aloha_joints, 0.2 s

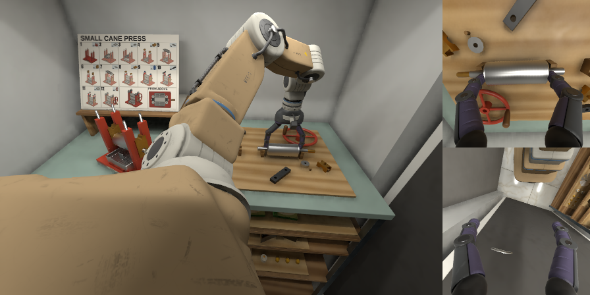R joints 161 17 -127 96 -77 61 65, 346 -216 298, 0 0 -100, 0 100 0, 126, tips 0 -74 146, 0 74 147. L joints -44 128 9 64 -58 41 81, 371 625 62, 1 -1 -100, -97 26 -1, 107, tips 0 62 147, 0 -62 148. Torso joints 394. Base. Head 80 36. Camera 46 87 479, 14 79 -59, 99 -17 0
[-0.764, 2.232, 0.161, 1.117, -1.017, 0.720, 1.410, 0.85, 0.000, 0.062, 0.147, 0.000, -0.062, 0.148, 2.806, 0.293, -2.209, 1.676, -1.341, 1.072, 1.130, 1.00, 0.000, -0.074, 0.146, 0.000, 0.074, 0.147, 0.394, 0.000, 0.000, 0.000, 1.399, 0.632]

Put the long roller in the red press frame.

[-0.767, 2.247, 0.154, 1.106, -1.025, 0.737, 1.405, 0.73, 0.000, 0.025, 0.146, 0.000, -0.005, 0.141, 2.807, 0.294, -2.209, 1.677, -1.341, 1.072, 1.129, 1.00, 0.000, -0.074, 0.146, 0.000, 0.074, 0.147, 0.394, 0.000, 0.000, 0.000, 1.398, 0.632]
